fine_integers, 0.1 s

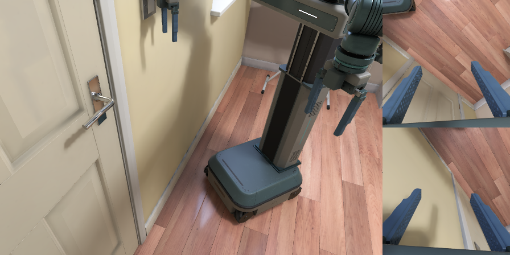R 620 -43 1222, 0 0 -100, 0 100 0, 80. L 484 567 1222, 0 0 -100, 0 100 0, 80. Camera 1001 853 1602, -37 -66 -65, -89 45 4
61960,-4298,122211,-3,-31398,24,8000,48398,56746,122178,3,-31395,20,8000

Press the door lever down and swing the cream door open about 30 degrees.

61942,-4212,122172,134,-31646,-10,8000,48897,56285,122203,140,-31470,18,4800
